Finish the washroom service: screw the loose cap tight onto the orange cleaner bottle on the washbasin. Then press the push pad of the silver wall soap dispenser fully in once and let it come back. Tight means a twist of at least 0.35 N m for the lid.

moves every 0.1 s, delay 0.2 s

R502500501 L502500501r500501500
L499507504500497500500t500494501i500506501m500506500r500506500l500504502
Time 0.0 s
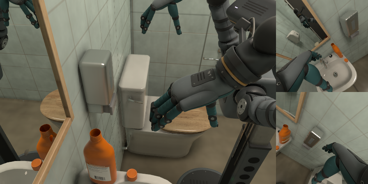C540 R519582435500600500401500513096t515488623i521606624m504606625r487607622l472604602e576568481 L523586336500600500599500487096t515512623i521394624m504394625r487393622l472396602e591586334

L495518508500493500500t500489501i500511501m500512500r500512500l500509504
L491529511500489500500t500488501i500512501m500512500r500512500
L488537514500486500500t500487500i500512500m500512500r500512500
L487542515500485500500t500488500i500511500m500512500r500512500l501506503
L486543516500484501500t500496500i500499500m500503500r500506500l501507503
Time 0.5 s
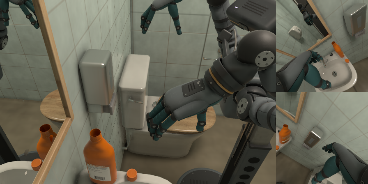C540 R520582435500600500401500513096t515488623i521606624m504606625r487607622l472604602e576568481 L520596339500600500600500501079t515500624i521406626m504406625r488406622l472404606e593590331

L486542516500484501500t500486500i500506500m500504500r500506500l501510502
L487542516500484500500t500498500i500503500m500503500r500502500l500506501
L487543515500484500500t500497500i500503500m500505500r500503500l500504500
L486543515500484500500t500499500i500501500m500501500
L486542516500483500500t501482497i500509499m500504499l500501500
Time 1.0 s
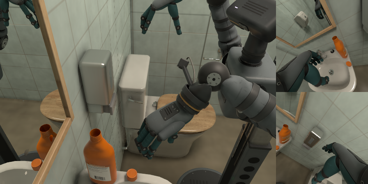C540 R520582435500600500401500513096t515488623i521606624m504606625r487607622l472604602e576568481 L511621347500600500595500531057t515487625i521416626m504415625r488416622l473414609e592596328

L487542516500483501500t500501500i500502500m500502500
L487542515501484501500t500505500i500501500
L486542515501484501500i500497500
L486542515500484501500
L486543516500484501500
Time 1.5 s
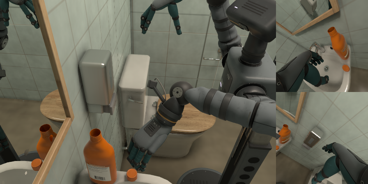C540 R520582435500600500401500513096t515488623i521606624m504606625r487607622l472604602e576568481 L503645356501600500581500559052t515486624i521419626m504418625r488417622l473416609e582589333

L486542516500484501500e454508518
L487541515500484501500e454523512
L489536512501486501500e462525509
L492527509501490500500e473518510
L497515506500494500500e484509508
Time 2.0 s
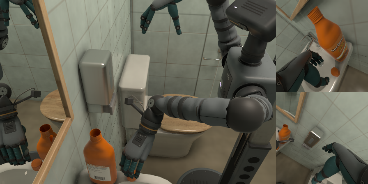C540 R519582435500600500401500513096t515488623i521606624m504606625r487607622l472604602e576568481 L495669364500600499560500580055t515488624i521418625m504418625r488417622l473416609e559590344

hold
L501499501
hold
hold
hold
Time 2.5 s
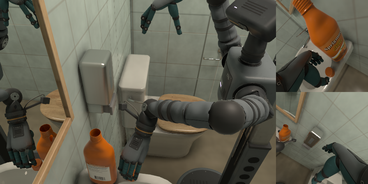C540 R520582435500600500401500513096t515488623i521606624m504606625r487607622l472604602e576567481 L493675366500600500553500584055t515488624i521418625m504418625r488417622l473416609e551595347

hold
L502499501
hold
L502499501
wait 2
L502507501
L502517502
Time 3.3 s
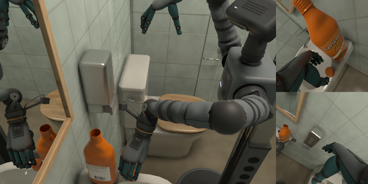C540 R520582435500600500401500513096t515488623i521606624m504606625r487607622l472604602e576567481 L493675366500600500554500584055t515488624i521418625m504418625r488417622l473416609e551595347

L501523502
L501524502
L502520502
L502515501
L501508501500499501500
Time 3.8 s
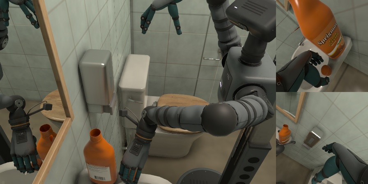C540 R520582435500600500401500513096t515488623i521606624m504606625r487607622l472604602e576567481 L493683366500600500554500584055t515488624i521418625m504418625r488417622l473416609e547599348

hold
hold
hold
Lt500494500i500506500m500506500r500506500l500506500
Lt500488500i500511500m500511500r500511500l500511500
Lt500488500i500512500m500512500r500512500l500512500
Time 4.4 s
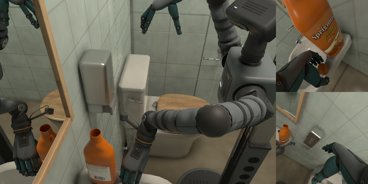C540 R520582435500600500401500513096t515488623i521606624m504606625r487607622l472604602e576567481 L493688366500600500553500585055t515488624i521418625m504418625r488417622l473416609e545601349

Lt500489500i500511500m500511500r500512500l500511500
Lt500502500i500505500m500502500r500505500l500505500
Lt501485496i500507498m500503498r500504500l500503500
Lt503467489i499514496m500507497
Lt505455480i499521492m500511495
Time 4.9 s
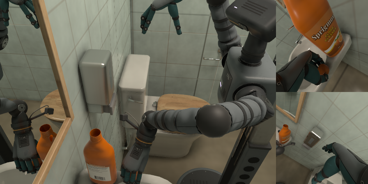C540 R520582435500600500401500513096t515488623i521606624m504606625r487607622l472604602e576567481 L493688366500600500553500585035t515480625i521431626m504430626r488433622l472431609e545601349

L502493500500502500500t505459482i499523492m500513495
L502482500500506500500t504459482i499527491m501517495r500503500l500503500
L501470500500510500500m501518494
L500460500500513500500t504461483i499527491
L499455499500513500500t503464485i500524492m501516495
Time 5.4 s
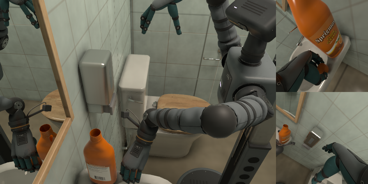C540 R519582435500600500401500513096t515488623i521606624m504606625r487607622l472604602e576567481 L493685366500600500557500582031t516474623i521429626m503428625r488435622l472432609e548599347

L498453498500512500500t503468488i500521494m501514496
L497453497500512500500t502471490i500520494m501513496
L496452497500513500500t502473491i499519495
L497452497500513500500t501475492i499518495m501512496
L498452498499513500500t501476493i500517496
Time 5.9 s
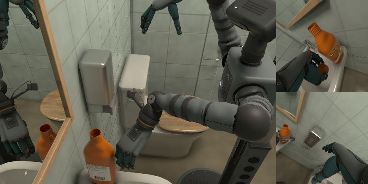C540 R520582435500600500401500513096t515488623i521606624m504606625r487607622l472604602e576567481 L491658365500600500576500565031t516475624i521429626m503429626r488437622l472434609e561592340

L495453498499514500500t501477493i500516496m501511496
L491454497500515500500t502474492
L483458497500515500500
L473464497499516500500t502471490i499517495m501511496
L466473498499516500500t502470490i499518495m501512496
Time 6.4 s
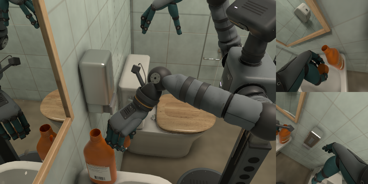C540 R520582435500600500401500513096t515488623i521606624m504606625r487607622l472604602e576567481 L487632363500600501591500542031t515476624i522430626m504429626r488437622l472434609e569589338

L461481498500515500500
L463487498500512501500
L472491498500509501500t503470490
L485494499499505501500
L496497500499502501500
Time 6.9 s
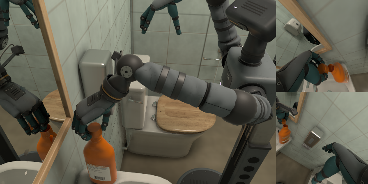C540 R519582435500600500401500513096t515488623i521606624m504606625r487607622l472604602e576567481 L467620361501600501599499517031t515476624i522430626m504429626r488437622l472434609e556588348

hold
hold
hold
L504503504499499504500
L508506508499499508500
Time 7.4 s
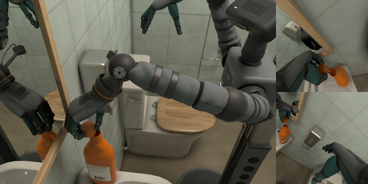C540 R520582435500600500401500513096t515488623i521606624m504606625r487607622l472604602e576567481 L465619361500600500599500513031t515476624i522430626m504429626r488437622l472434609e552589351

L511508510499500510500
L512509511499500510500
L510508511499500508500
L507506509499500506500t504471490
L504506505
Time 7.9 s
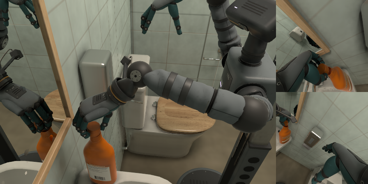C540 R520582435500600500401500513096t515488623i521606624m504606625r487607622l472604602e576567481 L468623365485599498598515514031t515476624i522430626m504429626r488437622l472434609e560589343

L502507502
L500505501
L498502500
L497500500501500496500
L497501501501500492500
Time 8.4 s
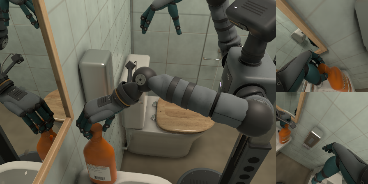C540 R519582435500600500401500513096t515488623i521606624m504606625r487607622l472604602e576567481 L468627366481598498597519514031t516476624i522430626m504429626r488437622l472434609e562590341

L497503501501500489500
L498503501502500487500
L499502501501500492500
hold
L502499500500500500500
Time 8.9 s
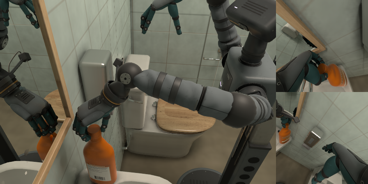C540 R519582435500600500401500513096t515488623i521606624m504606625r487607622l472604602e576567481 L467628366499600500599501514031t516476624i522430626m504430626r488437622l472434609e556590347

hold
hold
L502502502
L503505502
L503506501
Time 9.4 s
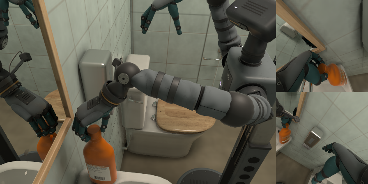C540 R520582435500600500401500513096t515488623i521606624m504606625r487607622l472604602e576567481 L467628366500600500599500514031t516476624i522430626m504430626r488437622l472434609e555590348

L502505501
L502503501
hold
hold
hold
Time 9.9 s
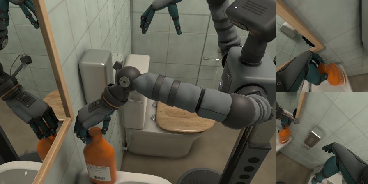C540 R520582435500600500401500513096t515488623i521606624m504606625r487607622l472604602e576567481 L467631366500600500599500514031t516476624i522430626m504430626r488437622l472434609e555590347

hold
hold
Lt501485497i499509498m500506499
Lt500499500i500501500m500501500
Lt500501500i500499500m500499500r500499500l500499500
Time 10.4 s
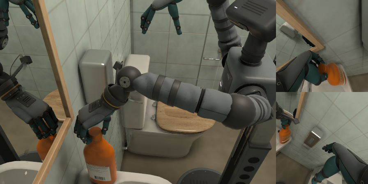C540 R520582435500600500401500513096t515488623i521606624m504606625r487607622l472604602e576567481 L467631366500600500599500514033t516477624i521430626m504429626r488437622l472434609e555590347

Lt500501500i500498500m500498500r500498500l500498500
Lt500501500i500498500m500497500r500497500l500497500
Lt500502500i500497500m500497500r500496500l500496500
Lt500507500i500493500m500494500r500488500l500488500
Lt500506500i500495500r500488500l500488500
Lt500504500m500497500
hold
